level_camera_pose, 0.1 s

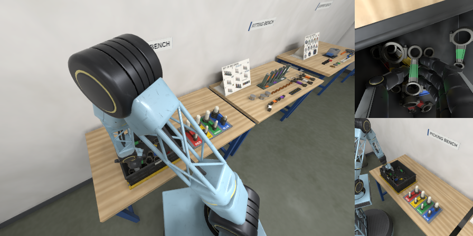R -249 826 371, -3 97 25, -17 -25 95, 25, tips 0 -25 176, 30 23 178, 0 23 178, -30 23 178. Base. Camera 1670, 0 73 68, 100 0 0
R438706343497597525483475595025t500500500i500500500m500500500r500500500 B500500500

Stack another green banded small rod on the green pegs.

R438707343497597525483475595025t500499500
